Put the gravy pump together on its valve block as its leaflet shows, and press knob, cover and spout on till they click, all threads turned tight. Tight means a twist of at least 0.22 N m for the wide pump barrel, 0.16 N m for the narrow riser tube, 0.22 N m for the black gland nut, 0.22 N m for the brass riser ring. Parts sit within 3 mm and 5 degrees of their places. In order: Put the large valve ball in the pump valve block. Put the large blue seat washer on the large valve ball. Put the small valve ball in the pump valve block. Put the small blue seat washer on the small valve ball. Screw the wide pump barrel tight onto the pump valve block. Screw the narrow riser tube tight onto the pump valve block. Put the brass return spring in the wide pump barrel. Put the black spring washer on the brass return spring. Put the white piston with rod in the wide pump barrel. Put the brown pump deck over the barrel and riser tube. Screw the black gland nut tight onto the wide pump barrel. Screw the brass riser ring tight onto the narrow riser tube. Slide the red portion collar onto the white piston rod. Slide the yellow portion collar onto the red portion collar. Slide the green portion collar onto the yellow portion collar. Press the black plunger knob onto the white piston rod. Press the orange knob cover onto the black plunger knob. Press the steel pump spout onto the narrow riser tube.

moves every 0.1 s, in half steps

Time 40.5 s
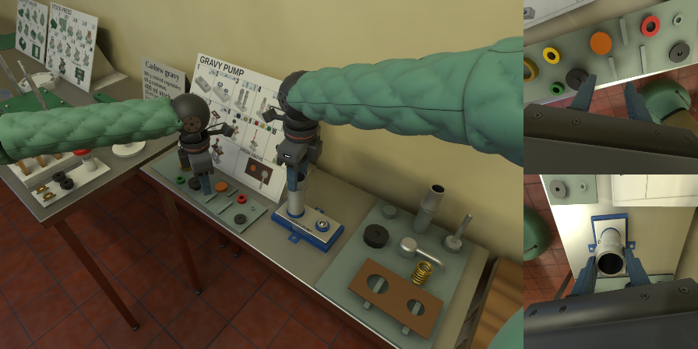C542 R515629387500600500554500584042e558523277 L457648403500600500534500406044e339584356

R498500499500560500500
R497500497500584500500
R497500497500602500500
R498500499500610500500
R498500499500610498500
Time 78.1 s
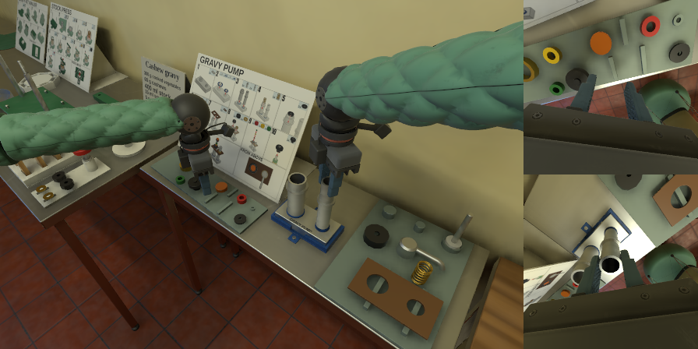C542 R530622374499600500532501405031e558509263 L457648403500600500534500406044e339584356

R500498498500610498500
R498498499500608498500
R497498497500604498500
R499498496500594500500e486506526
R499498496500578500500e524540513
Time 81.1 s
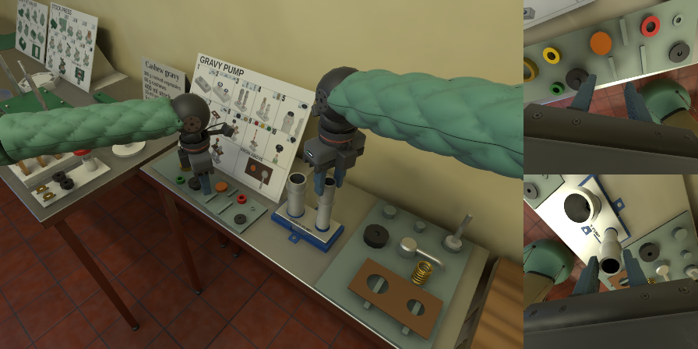C542 R530623374500600500587500549038e571530259 L457648403500600500534500406044e338584356

R498496499500390500500
R500498498502390500500
R497496497502392500500
R497496497500392500500e502528516
R498496499500392500500
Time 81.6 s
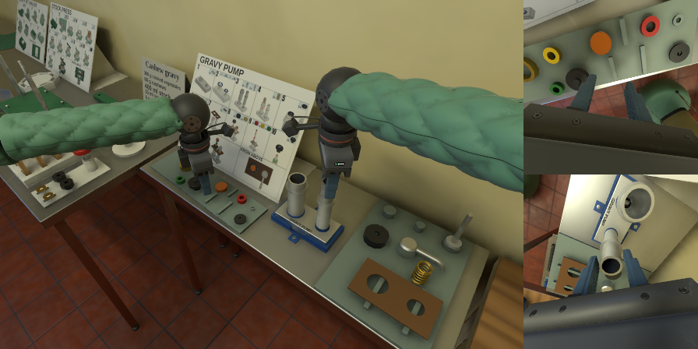C542 R530623374500600500491500600038e574536258 L457647403500600500534500406044e338584356

R498498499500390500500
R498496499500392500500e500524516
R498494499500392500500
R497496497502390500500
R497496497502396500500
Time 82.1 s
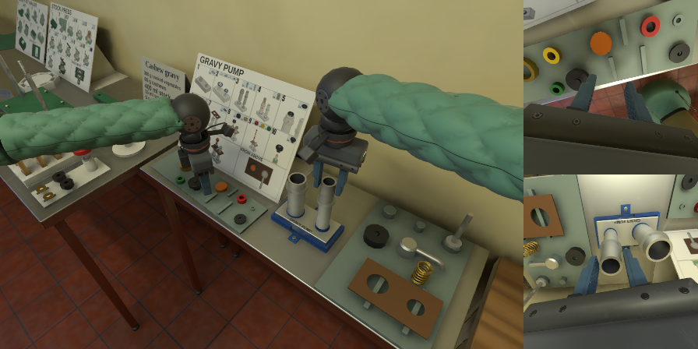C542 R530623374500600500410500543038e576540258 L457648403500600500534500406044e338584356

R498496499500414500500e484484520
R498496499500440500500e475462525
R498494499500470500500
R499496496500492500500
R500498498
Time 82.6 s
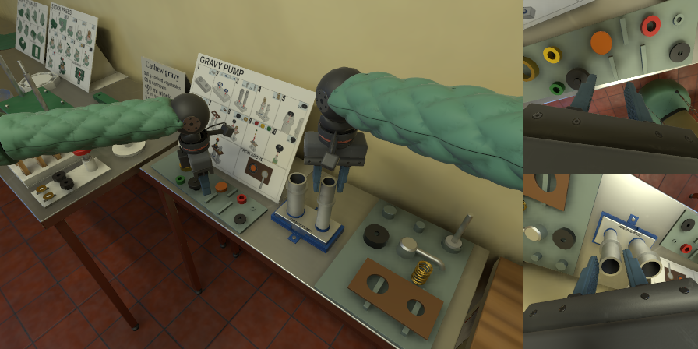C542 R530623374500600500400500507038e574535258 L457648403500600500534500406044e338584356

hold
hold
R498494499500500498462
hold
hold
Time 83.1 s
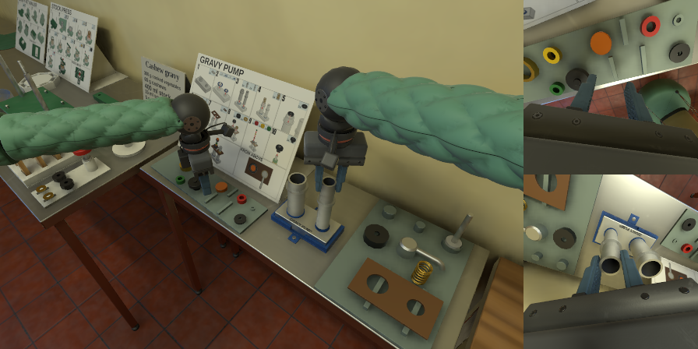C542 R530623374500600500400500507030e573535259 L457648403500600500534500406044e338584356

hold
R497496497500502500500
R497496497500522500500e480478521
R497496497500548500500e473462523
R497496497500576500500
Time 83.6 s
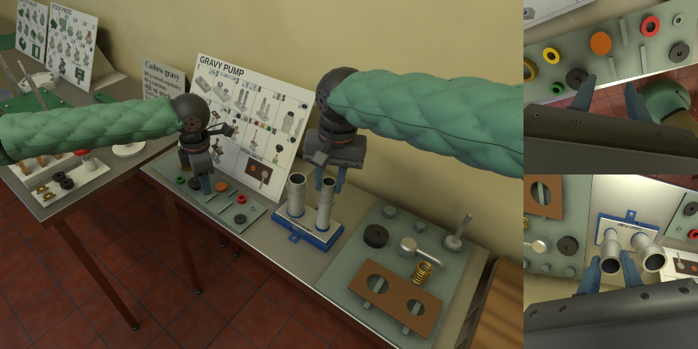C542 R530623374500600500405500532030e571530259 L457648403500600500534500406044e338584356

R498496499500598500500
R497496497500608500500
R497496497500606500500
R497496497500608500500
R497496497500608500500
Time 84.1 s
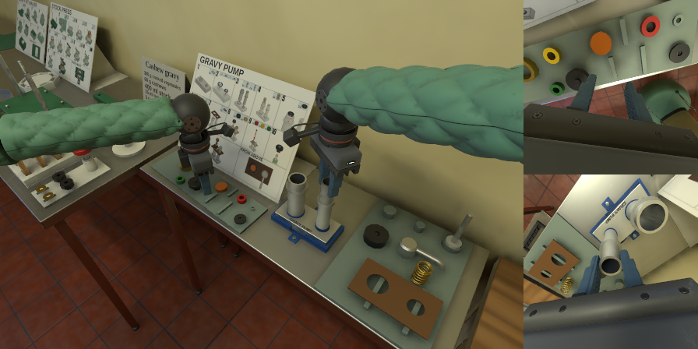C542 R530623374500600500478500598030e567522260 L457648403500600500534500406044e339584356

R497496497500606500500e481492525
R498496499500598500500
R498496499500600500500
R498496499500602500500
R498496499500606500500
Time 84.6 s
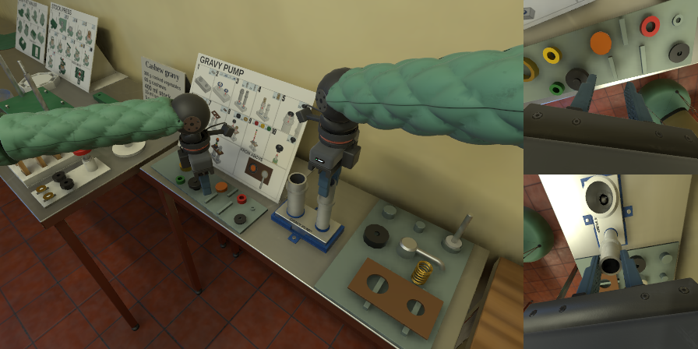C542 R530623374500600501561500579030e563515261 L457647403500600500534500406044e339584356

R497496497500608500500
R497496497498610500500
R498496499498610500500
R498496499498608500500
R497496497498610500500e450468539
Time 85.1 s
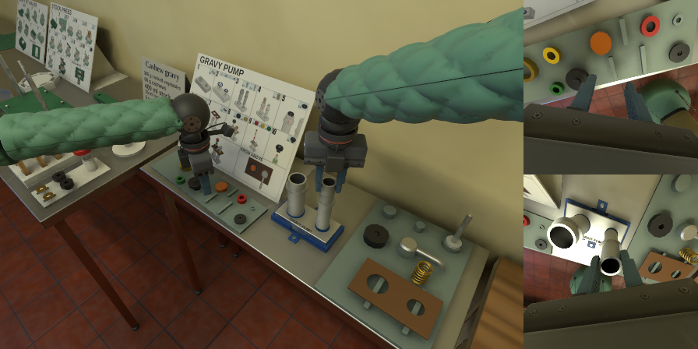C542 R530623374500600501597500476030e554505264 L457648403500600500534500406044e339584356

R497496497498608500500
R498494499498606500500
R498494499498610500500
R498494499500608500500e474496529
R498494499500610498500e493512522
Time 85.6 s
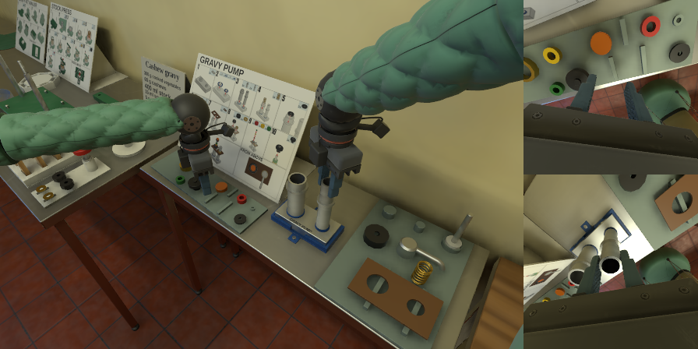C542 R530623374500600500529500404030e543495268 L457648403500600500534500406044e339584356

R499494496500606498500e499516521
R499494496500608500500e499516521
R500494498500608500500e499516521
R498494499500598500500e511526518
R497494497500578500500e526538512
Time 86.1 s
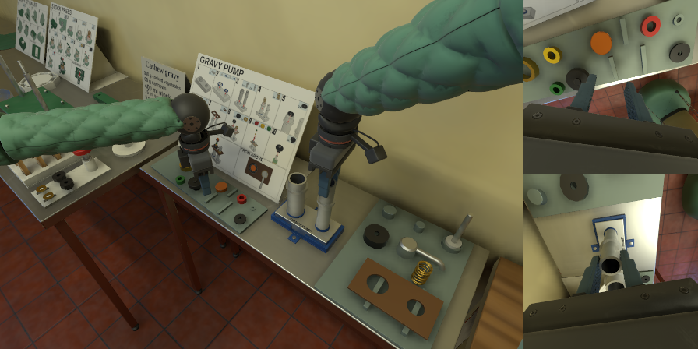C542 R530623374500600500437500423030e543496268 L457648403500600500534500406044e339584356

R497494497500552500500e527540510
R497494497500524500500
hold
hold
hold
R498494499500498500510
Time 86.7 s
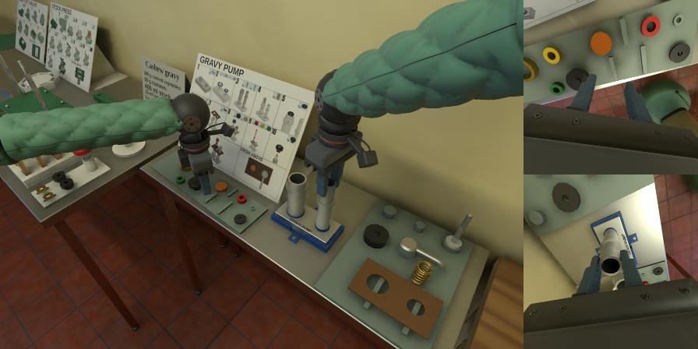C542 R530623374500600500424500435030e547498267 L457648403500600500534500406044e338584356

R497494497500498500508
hold
R500496498500500500500
R498496500500486500500e520536516
R498496499500458500500
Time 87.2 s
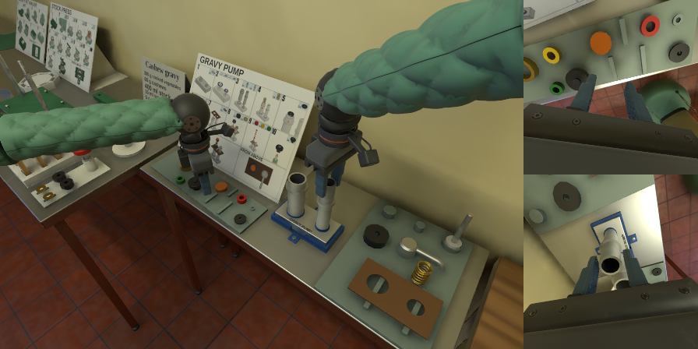C542 R529622374500600500428500431038e549500266 L457648403500600500534500406044e339584356

R501498496500430500500
R499498496500408500500
R498496499500396500500
R496496499500392500500
R498496499500390500500
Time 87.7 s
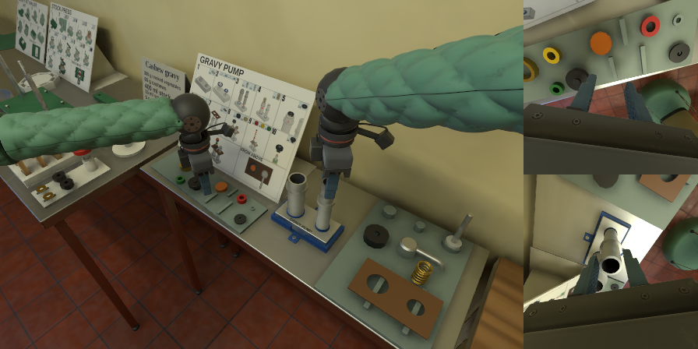C542 R530623374500600500507500400038e559511262 L457648403500600500534500406044e339584356

R498496499500392500500
R497496497500394500500
R497496497500394500500
R498498499500394500500
R498498499500394500500
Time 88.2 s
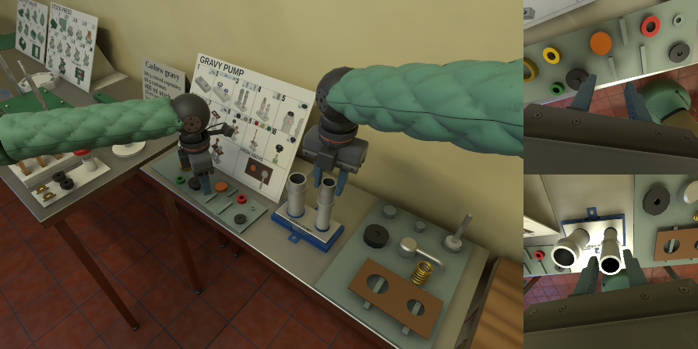C542 R530623374500600500589500455038e566521260 L457648403500600500534500406044e338584356

R498496499500392500500
R498496499500390500500
R498496499502392500500
R497496497500392500500
R497496497500392500500e508536515
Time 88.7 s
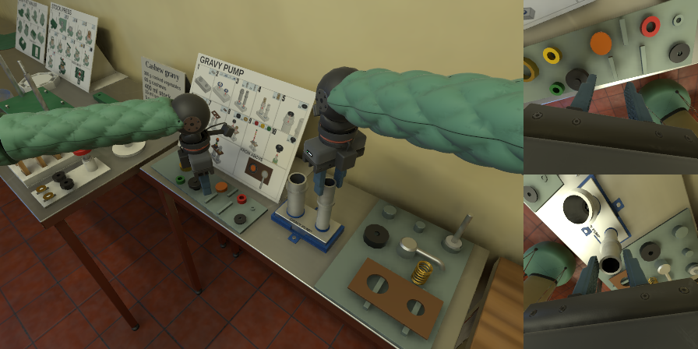C542 R530623374500600500589500546038e570528259 L457648403500600500534500406044e338584356

R498496499500392500500
R500498498500390500500
R498496499502390500500
R498494499502392500500e503528514
R497496497500394500500
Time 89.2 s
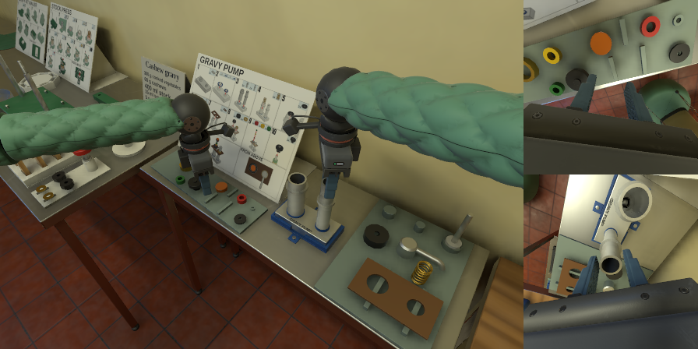C542 R530623374500600500495500600038e573535258 L457648403500600500534500406044e338584356

R498498499500392500500
R498496499500390500500e500524516
R497496497500392500500
R498496499502392500500
R498496499502400500500e494508518
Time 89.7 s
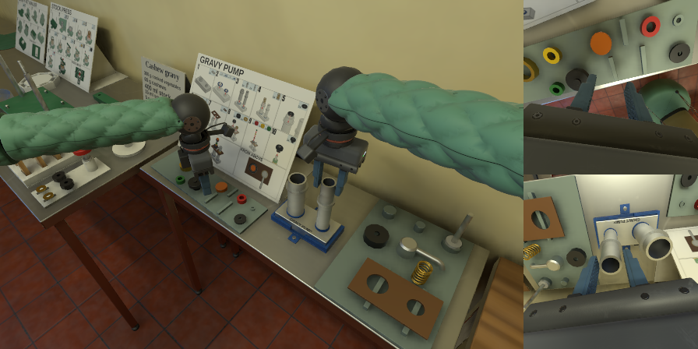C542 R530623374500600500411500545038e575539258 L457648403500600500534500406044e338584356

R497496497500420500500e482478521
R498496499500446500500e477466522
R498494499500476500500
hold
hold
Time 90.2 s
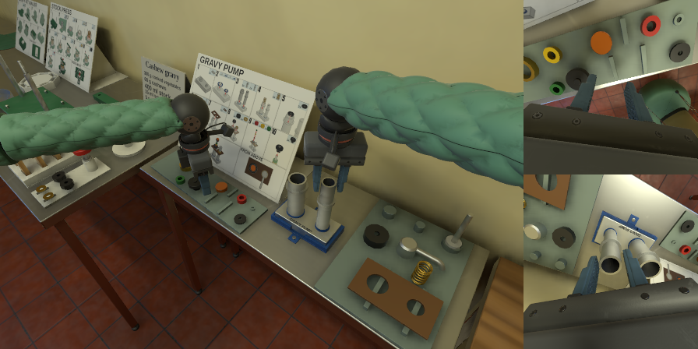C542 R530623374500600500400500505038e573534258 L457648403500600500534500406044e338584356

hold
hold
R496496499501500498462
hold
R497496497500500500500
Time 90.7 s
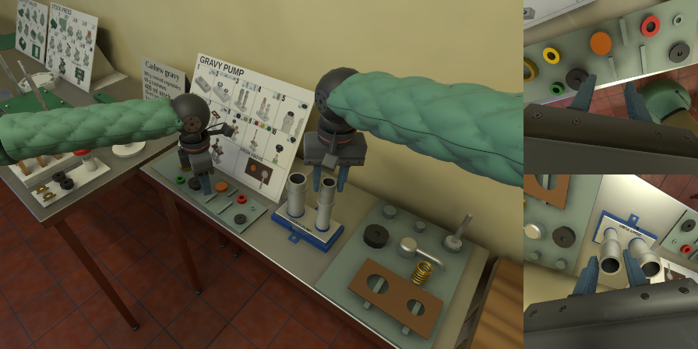C542 R530623374500600500400500505038e573533259 L457648403500600500534500406044e338584356

hold
hold
hold
R497496497500514500500e483484523
R497496497500542500500e473466525
R497496497500572500500
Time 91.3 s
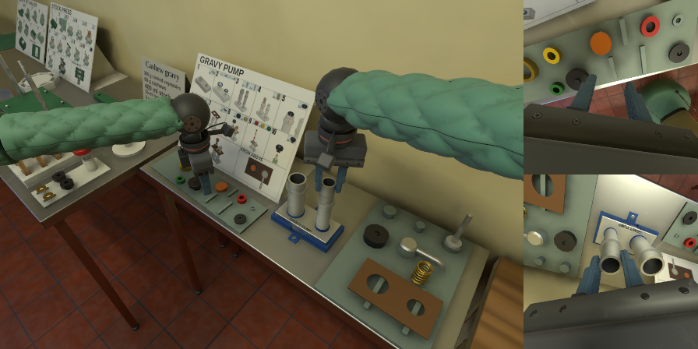C542 R530623374500600501402500520031e571529259 L457647403500600500534500406044e338584356

R497496497500592500500
R497496497498604500500
R497496497500612500500
R497496497500608500500
R497496497500598500500
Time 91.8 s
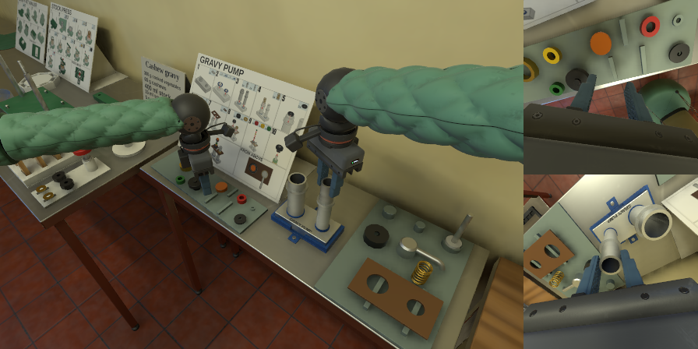C542 R530623374500600500460500592031e567521260 L457648403500600500534500406044e338584356

R497496497500598500500e483494525
R497496497500602500500
R498494499500608500500
R498494499500608500500
R498494499500606500500
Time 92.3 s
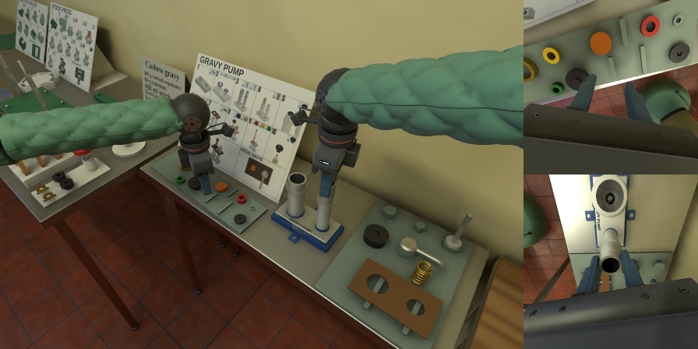C542 R530623374500600501547500588031e562515261 L457648403500600500534500406044e338584356

R498494499498608500500e460470532
R498494499498610500500
R498494499498608499500
R498494499500610498500
R498494499500608500500e451468535
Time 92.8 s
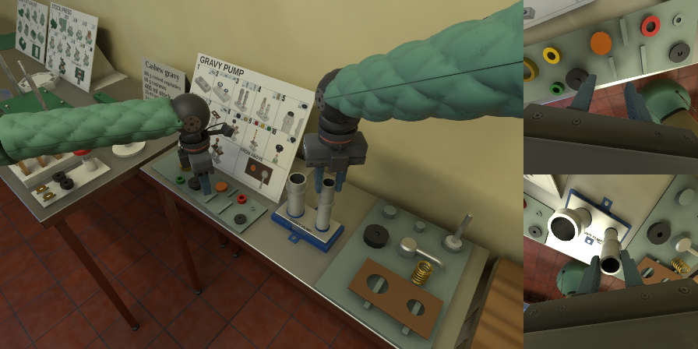C542 R530623374500600500600500494031e552503265 L457648403500600500534500406044e339584356

R500494498500608500500
R498494499500608498500
R500494498500608498500e470494530
R500494498500606500500e493512522
R500494498500608500500e499516521
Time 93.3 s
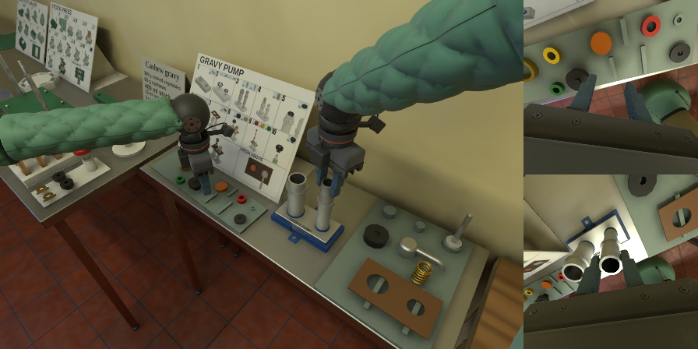C542 R530623374500600500546500411031e543495268 L457648403500600500534500406044e339584356

R500494498500610500500e501516520
R500494498500608500500e501518520
R498494499500608500500e501518520
R498492499500604500500e506522517
R497492497500588500500e521534511
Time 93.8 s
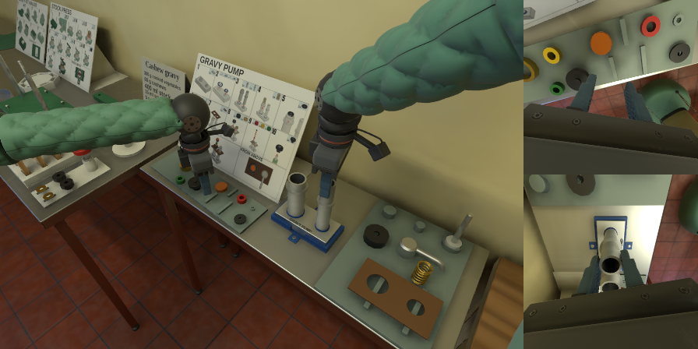C542 R530623374500600500447500415031e543495268 L457648403500600500534500406044e339584356

R499492496500564500500e529540509
R499492496500534500500e520532514
R497492497500510500500
R498492499
hold
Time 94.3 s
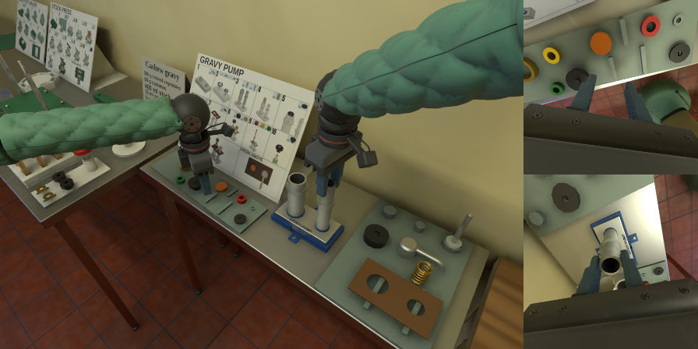C542 R530623374500600500424500435031e547498267 L457648403500600500534500406044e338584356

R497492497500500500510
R499492496500500500507
hold
hold
R498498499500490500500e511530518
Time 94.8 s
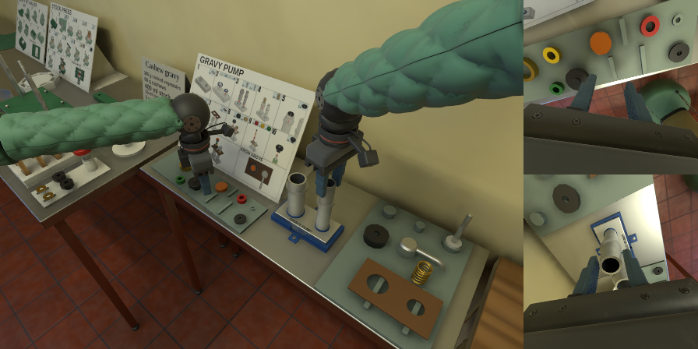C542 R530622374500600500425500434038e547498266 L457647403500600500534500406044e339584356

R498498500500466500500e528546512
R498498499500440500500
R498498499500416500500
R497496497500398500500
R497496497500392500500
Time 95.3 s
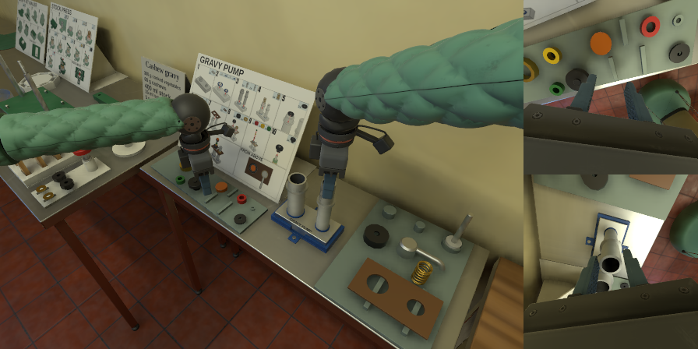C542 R530623374500600500488500401038e557508263 L457648403500600500534500406044e339584356

R498496499500392500500
R498496499500390500500
R498498499500390500500
R498496499500392500500
R497496497500392500500
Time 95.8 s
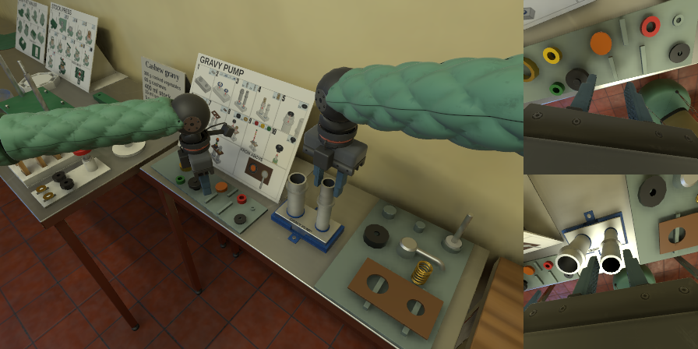C542 R530623374500600500580500440038e565519261 L457648403500600500534500406044e338584356

R497496497500392500500
R498496499500392500500
R500496498500394500500
R498496499500394500500
R498496499500392500500
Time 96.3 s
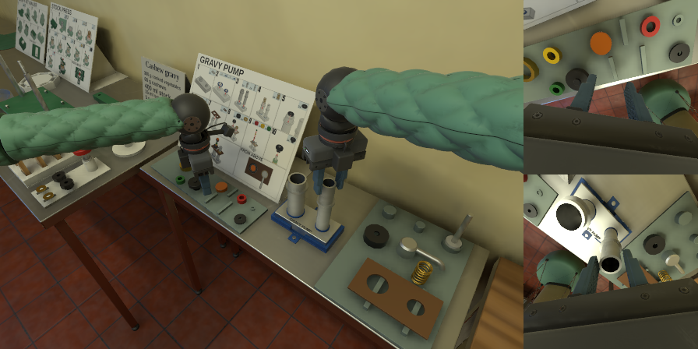C542 R530623374500600500592500539038e569527259 L457648403500600500534500406044e338584356

R498496499502392500500
R497498497502392500500
R497496497500394500500e506532515
R498496499500392500500
R500498498500390500500
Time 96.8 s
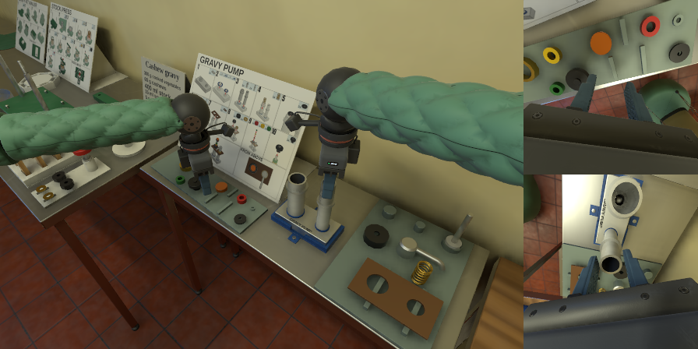C542 R530623374500600500514500599038e573533258 L457648403500600500534500406044e338584356

R498496499500392498500e502528516
R496496499500390500500
R498496499500392500500
R499496496500392500500
R497496497502394500500e501524514
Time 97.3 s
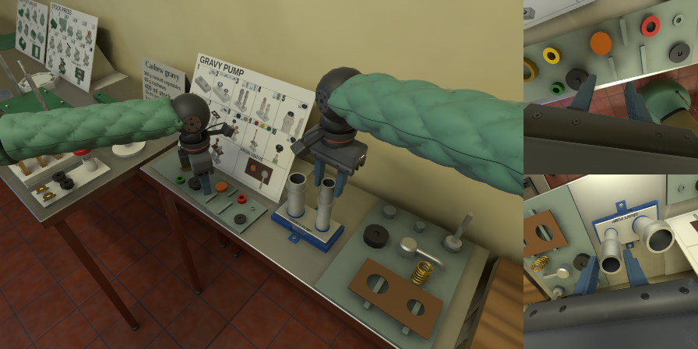C542 R530623374500600500421500561038e575538258 L457648403500600500534500406044e338584356

R498496499502398500500
R498496499500414500500e484484520
R498496499500438500500e473456523
R496494499500468500500
hold
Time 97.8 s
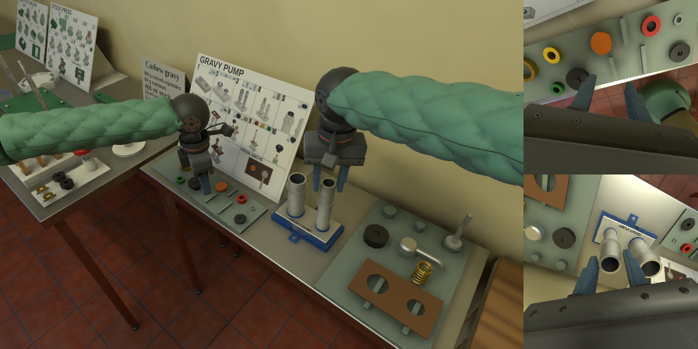C542 R529623374500600500400500507038e573533259 L457648403500600500534500406044e338584356

hold
hold
hold
R498494499500500500462
hold
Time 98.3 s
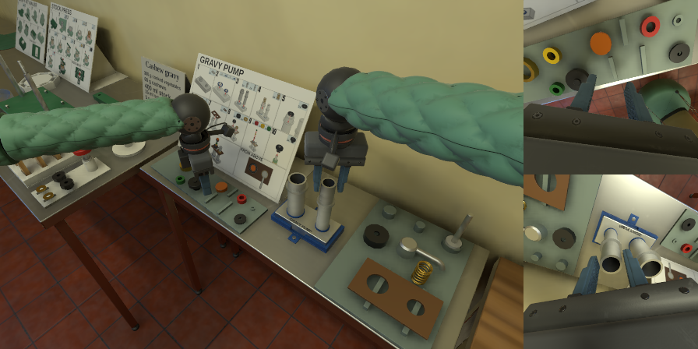C542 R530623374500600500400500507031e573533259 L457648403500600500534500406044e338584356

hold
hold
R497496497500502500500
R497496497500526500500e479474522
R497496497500558500500
R497496497500586498500
